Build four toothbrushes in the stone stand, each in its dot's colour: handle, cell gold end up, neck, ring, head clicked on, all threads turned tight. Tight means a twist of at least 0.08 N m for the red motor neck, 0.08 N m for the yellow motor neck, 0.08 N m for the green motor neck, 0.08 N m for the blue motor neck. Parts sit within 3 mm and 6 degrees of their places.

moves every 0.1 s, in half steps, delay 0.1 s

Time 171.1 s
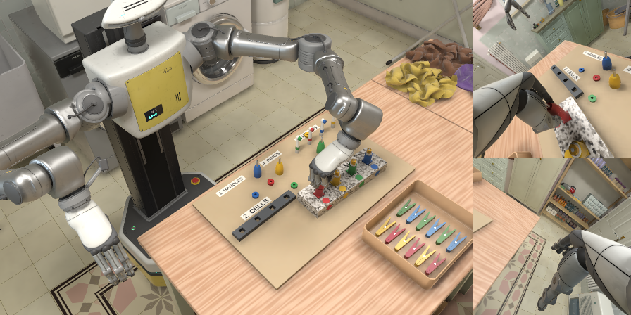C547 R416705375500600500557500418104t509490633i525612635m507613635r489613631e322682417 L544739448500600502588499547011t515469634i516432635m507452568r489454560e546693540

L495498503501608498500t501487497
L493498505503582500500t501487497
L495496506503540500500t501487497
Lt501487496
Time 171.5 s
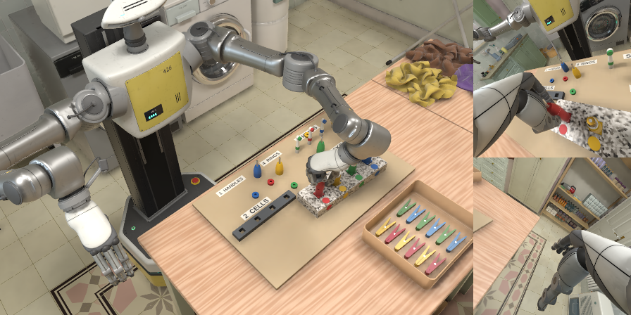C547 R416705374500600500557500418104t509490633i525612635m507613635r489613631e322682417 L543739448501600501598499479011t515469634i516432635m507452568r489454560e532692517

L499498507501502498500t501487496
Lt501487496
Lt501488497
Lt500494499i501506499
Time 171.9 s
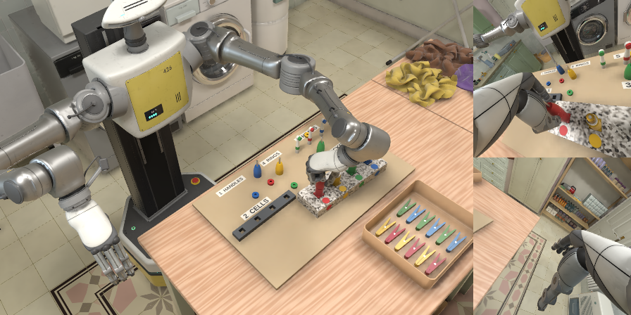C547 R416705375500600500557500418104t509490633i525612635m507613635r489613631e322682417 L543740448501600502596500474011t515469634i516432635m507452568r489454560e531692515

L499498504500496500500t500500501i500499500
L501498506500494500500t500501500e494492498
L501498506500492500500e497494500
L500498503498466499500t500501499i500499500e524502530
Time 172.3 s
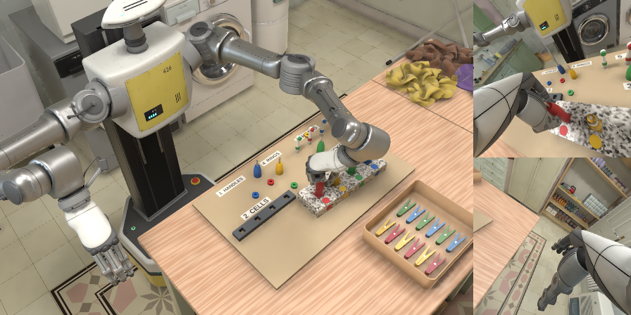C547 R416705375500600500557500418104t509490633i525612635m507613635r489613631e322682417 L543740448501600502597499476013t515470635i516430635m507452568r489454560e531691515

L502500504498428499500
L505498507497402500500t500504500i500496500
L504498508496394502500e568502622
L502496507496392502500t500502500e555486619
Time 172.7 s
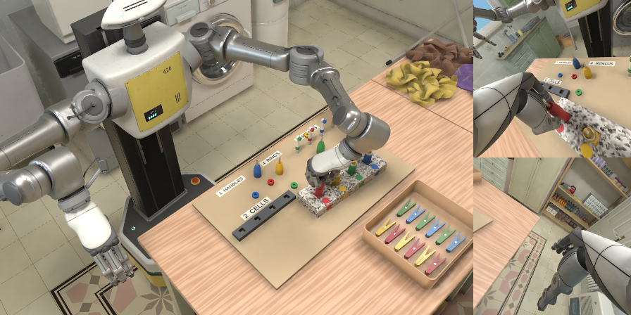C547 R416705374500600500557500418104t509490633i525612635m507613635r489613631e322682417 L544740448502600503598498518016t515472634i516429635m507452568r489454560e541692529

L501496506496390502500i500498500m500501505r500502504
L499498504494392501500m500502508r500501506
L499498504494394501500m500501508r500501506e517458581
L498498506496398499500i500499500m500500505r500501506
